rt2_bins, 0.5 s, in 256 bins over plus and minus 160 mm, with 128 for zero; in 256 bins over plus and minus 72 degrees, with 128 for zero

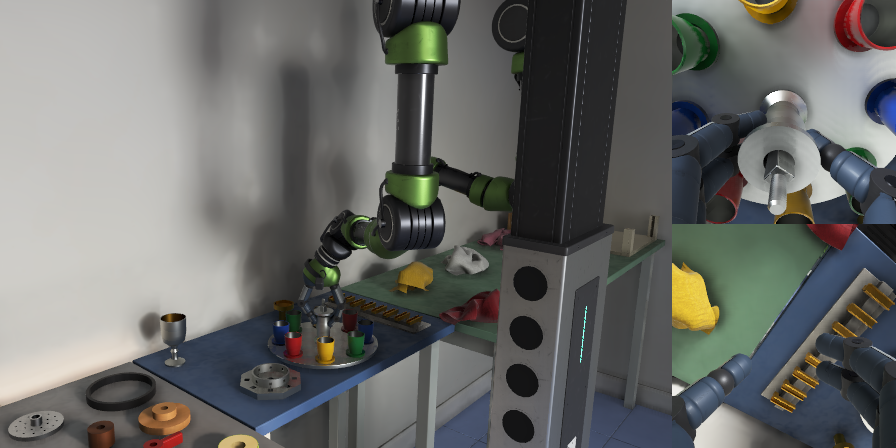R 413 -277 1003, 0 0 -100, -65 76 0, 47, tips 0 -33 146, 12 31 147, -12 31 147. L 407 89 871, -2 -2 -100, 84 55 -3, 24, tips 0 20 144, 12 -21 146, -12 -21 146. Base. Camera -530 1118 1410, 64 -74 -21, -75 -66 1

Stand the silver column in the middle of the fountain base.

0 128 128 128 128 128 128 159 128 128 128 128 128 128 128 128 128 128 128 128 128 128 128 172 128 148 133 128 111 131 128 109 132 128 128 128
